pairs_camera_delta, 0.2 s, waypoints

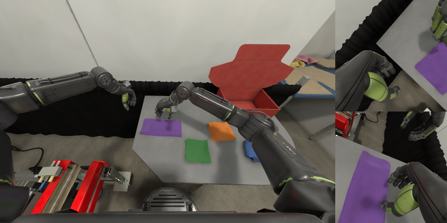R -18 28 641, 5 68 73, -93 -24 28, 43, tips 15 18 124, 21 76 125, 4 76 125, -13 76 122, -27 79 110. L -212 -31 634, 1 82 57, -33 54 -77, 30, tips 15 -24 124, 21 -69 125, 4 -69 125, -13 -69 122, -27 -72 109. Base. Head 0 48. Camera 1360, 0 -67 -74

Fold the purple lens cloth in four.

R: position x=-10 y=+13 z=+3 rotation rx=+0.4 ry=-7.5 rz=-5.4 grip=+1 thumb thumb_x=+0 thumb_y=+0 thumb_z=+0 index index_x=+0 index_y=+0 index_z=+0 middle middle_x=+0 middle_y=+0 middle_z=+0 ring ring_x=+0 ring_y=+0 ring_z=+0 little little_x=+0 little_y=-1 little_z=+0 | L: position x=+0 y=+0 z=+0 grip=+1 thumb thumb_x=+0 thumb_y=+0 thumb_z=+0 index index_x=+0 index_y=+0 index_z=+0 middle middle_x=+0 middle_y=+0 middle_z=+0 ring ring_x=+0 ring_y=+1 ring_z=+0 little little_x=+0 little_y=+0 little_z=+0 | base forward=+0 left=+0 turn_left=+0.0
